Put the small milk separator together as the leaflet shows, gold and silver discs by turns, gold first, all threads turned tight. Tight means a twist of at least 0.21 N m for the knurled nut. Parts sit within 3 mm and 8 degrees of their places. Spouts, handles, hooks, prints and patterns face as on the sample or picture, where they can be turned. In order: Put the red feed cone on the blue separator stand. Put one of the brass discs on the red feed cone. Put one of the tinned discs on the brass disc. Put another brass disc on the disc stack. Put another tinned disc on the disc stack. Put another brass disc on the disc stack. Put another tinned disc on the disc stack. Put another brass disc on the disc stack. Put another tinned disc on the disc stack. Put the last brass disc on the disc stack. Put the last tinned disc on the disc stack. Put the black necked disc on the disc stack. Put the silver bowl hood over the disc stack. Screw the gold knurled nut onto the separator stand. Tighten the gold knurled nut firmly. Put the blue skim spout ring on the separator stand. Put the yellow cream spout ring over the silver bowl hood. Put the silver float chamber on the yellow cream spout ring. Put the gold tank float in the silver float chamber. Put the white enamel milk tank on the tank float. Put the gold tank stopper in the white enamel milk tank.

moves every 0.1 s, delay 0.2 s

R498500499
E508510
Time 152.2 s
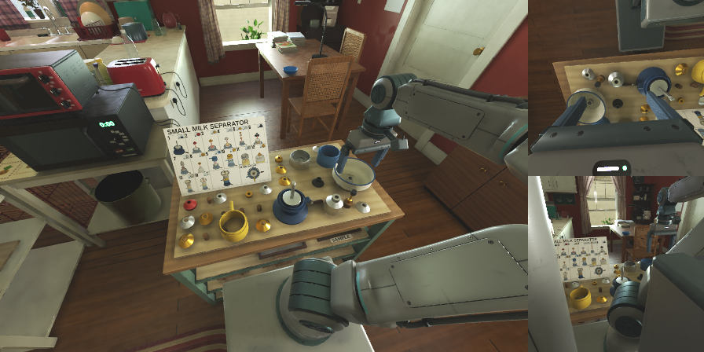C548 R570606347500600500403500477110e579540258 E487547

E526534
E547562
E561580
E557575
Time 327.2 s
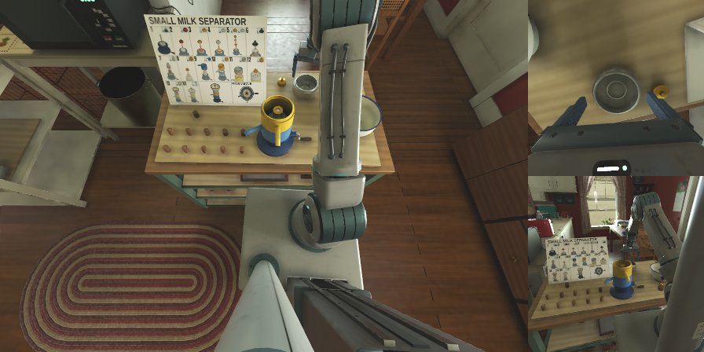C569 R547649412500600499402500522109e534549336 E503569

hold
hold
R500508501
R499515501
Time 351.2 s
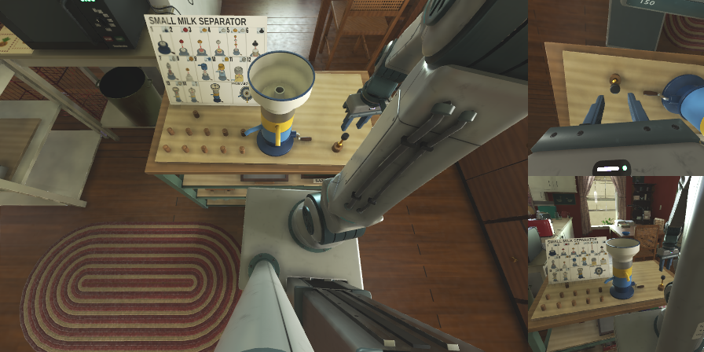C569 R573636338500600500401500483042e542515283 E503569

hold
hold
hold
R500511500
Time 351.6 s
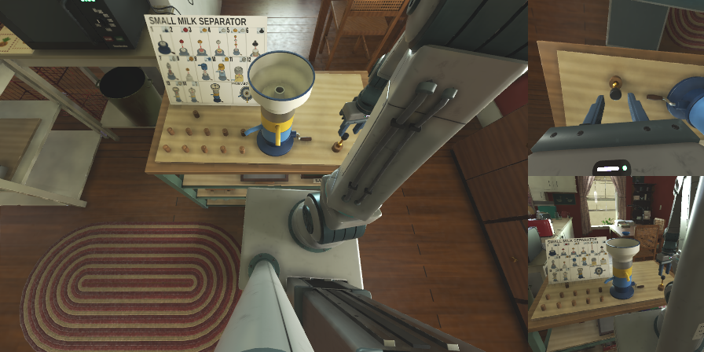C569 R573638338500600500401500483042e542515285 E503569

R501521499
R501519499
R500509500
hold
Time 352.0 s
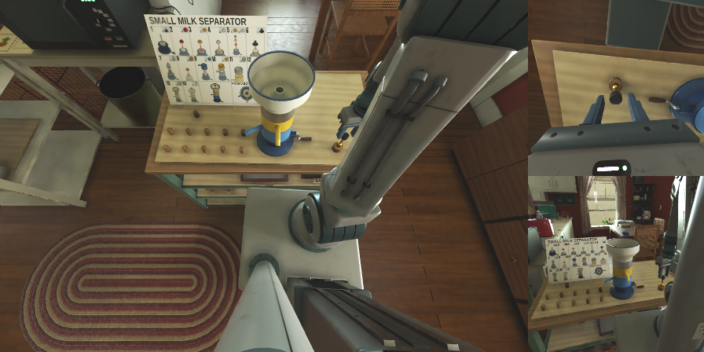C569 R573644337500600500401500483042e542517290 E503569

hold
hold
R501500500500500500475
hold
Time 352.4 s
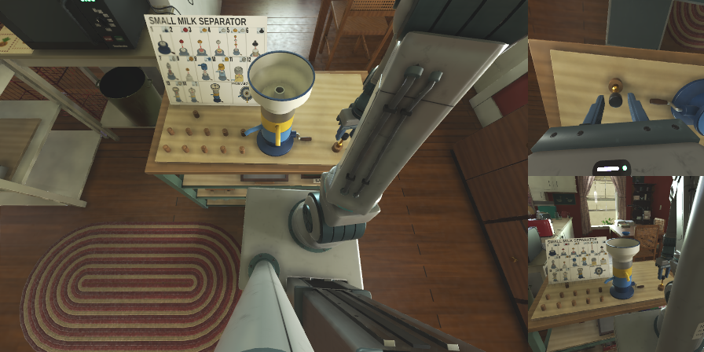C569 R573644338500600500401500483042e542517291 E503569

R500500500
hold
hold
R500500500500500500494
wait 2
R500483500
R500466500
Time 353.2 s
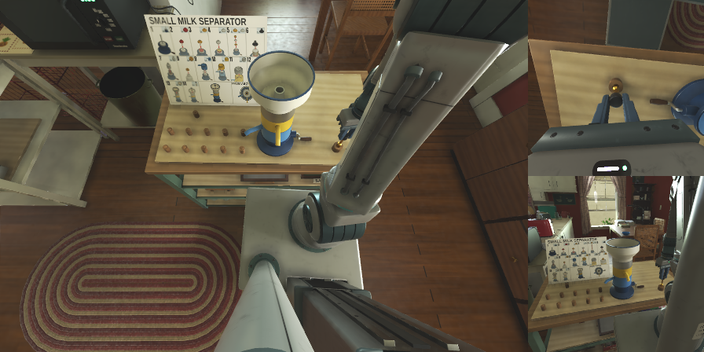C569 R573644338500600500401500483022e542517291 E503569

R499451500
R498446500
R496443501
R493443501
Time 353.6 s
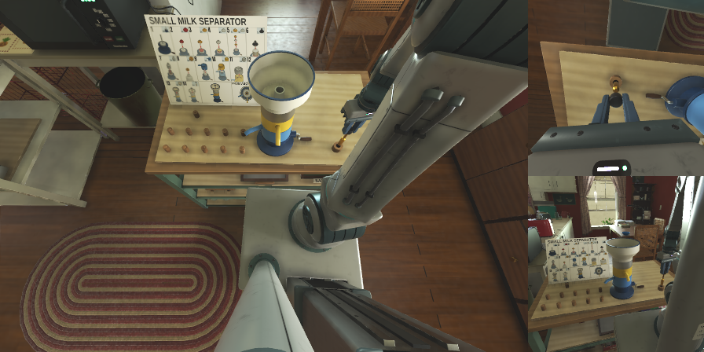C569 R573629338500600500401500483022e543513274 E503569

R489444502
R485445503
R482446503e508501475
R479447504
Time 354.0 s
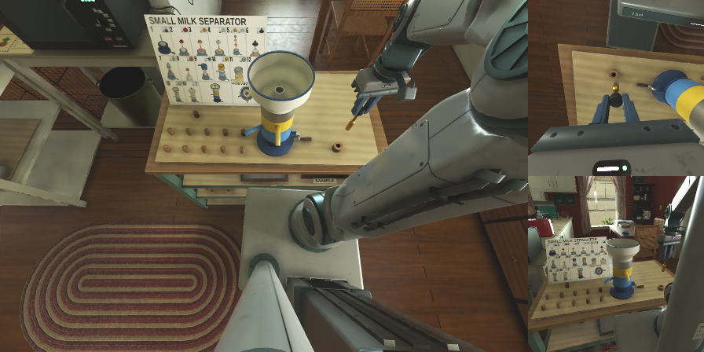C569 R569605338500600500401500483022e546512259 E503569

R475449504500500500500
R470452505
R466454506
R464457507
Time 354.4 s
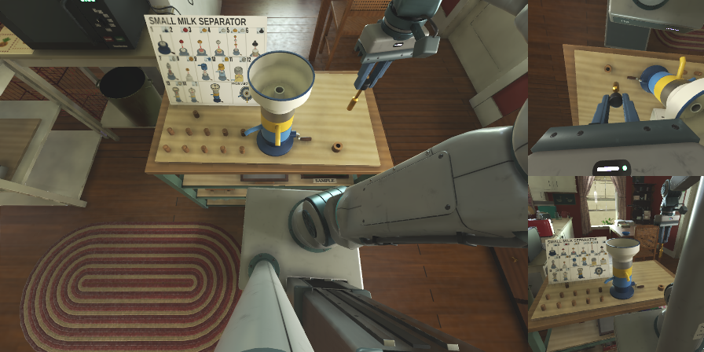C569 R560583339500600500401500483022e548513252 E503569

R460460507
R456464507
R452469508500501500500
R450475509
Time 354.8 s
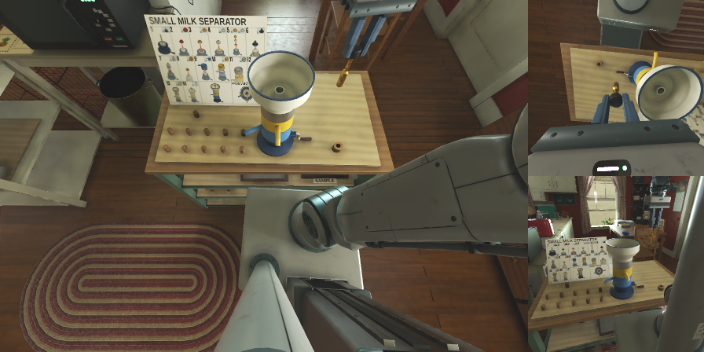C569 R541564342500600500401500483022e547513254 E503569

R447486509
R447497508
R456515507
R469530505
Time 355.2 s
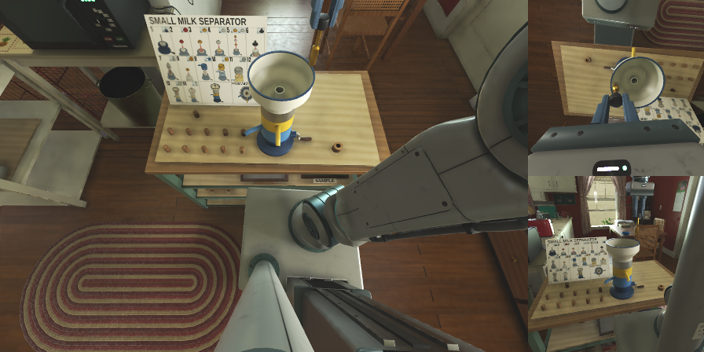C569 R522557345500600500401500484022e542512261 E503569

R484535502
R495531501
R500518500
R501507500
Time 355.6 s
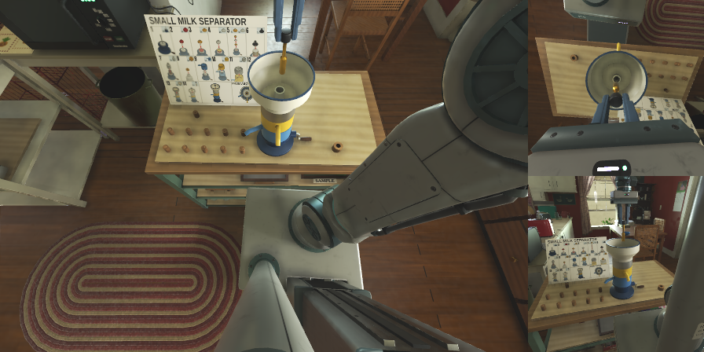C569 R511569347500600500401500484022e541512264 E503569

hold
hold
hold
R501510500
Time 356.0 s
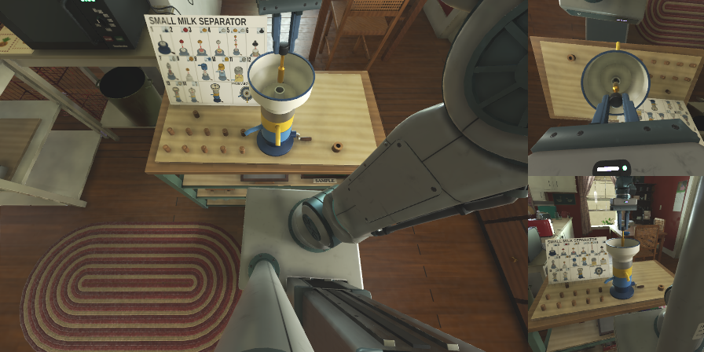C569 R511572347500600500401500484022e541512263 E503569

R501520501
R500524501
R500520500
R500517499
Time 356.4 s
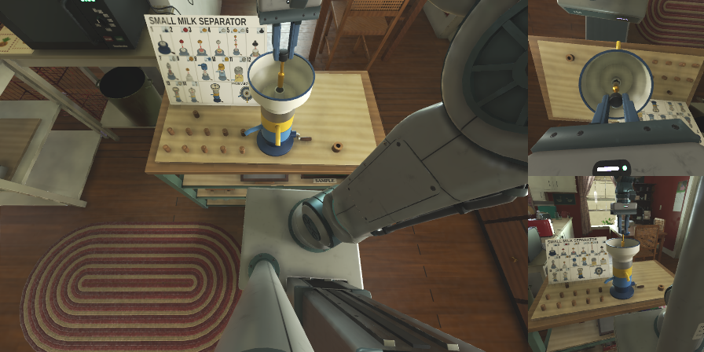C569 R511578347500600500401500484022e540512264 E503569

R500513500
R500509500
R500505500
hold
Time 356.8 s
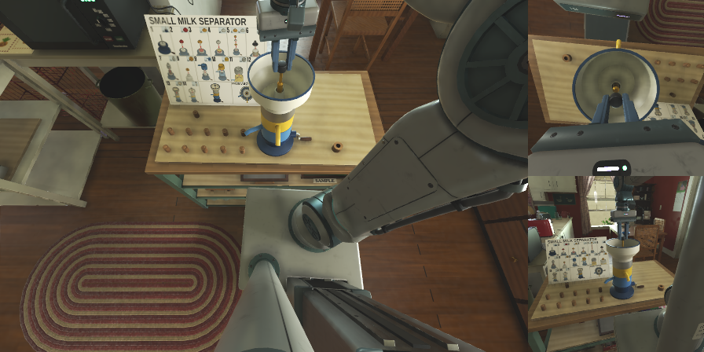C569 R511584347500600500401500484022e540512265 E503569

R500500500500500500514
hold
hold
hold
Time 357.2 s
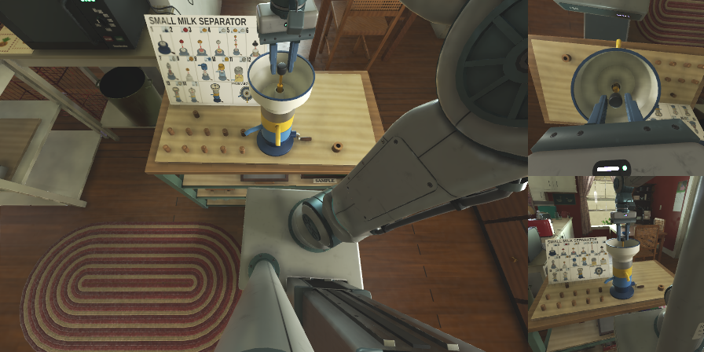C569 R511585347500600500401500484036e540512265 E503569

hold
hold
hold
hold
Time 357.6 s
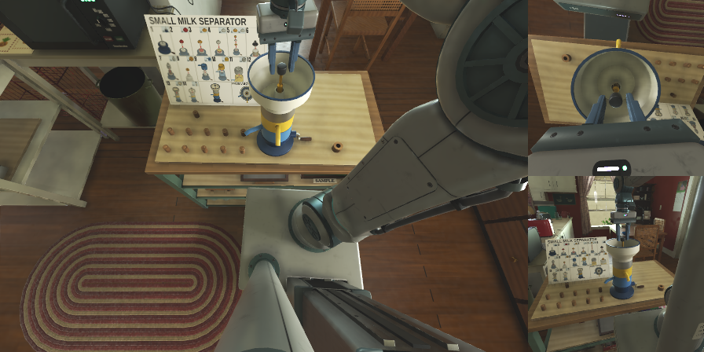C569 R511585347500600500401500484036e540512265 E503569

R500491500
R502482500
R509478498
R518479497
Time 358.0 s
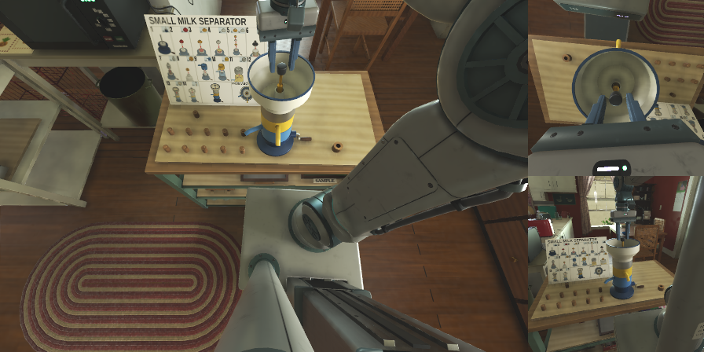C569 R511581347500600500401500484036e540512264 E503569

R528481495
R534484493500500500523
R532488493
R525492495
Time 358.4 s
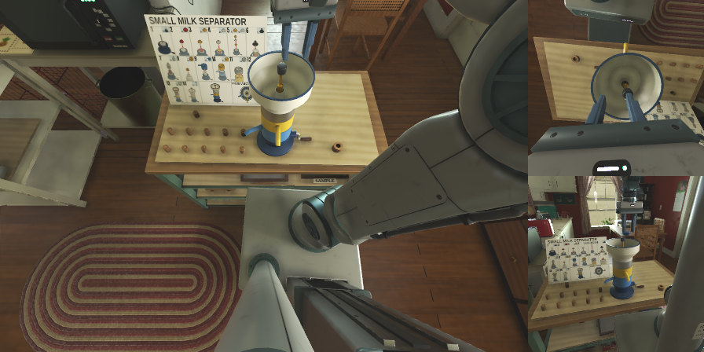C569 R522573345500600500401500484051e543512259 E503569

R513496498
hold
hold
R500500500
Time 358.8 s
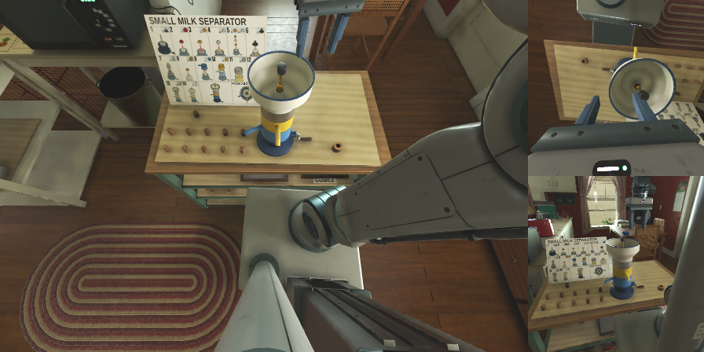C569 R528571344500600500401500484059e544512257 E503569

hold
hold
hold
hold
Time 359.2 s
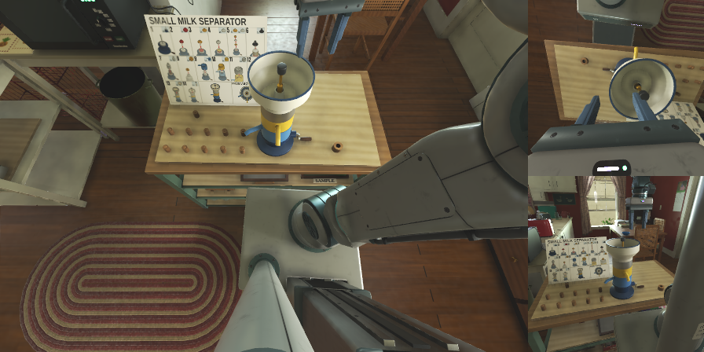C569 R528571344500600500401500484059e544512257 E503569

hold
hold
hold
hold
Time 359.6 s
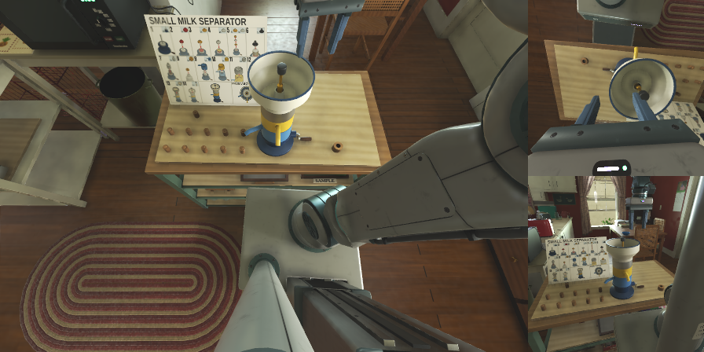C569 R528571344500600500401500484059e544512257 E503569

done
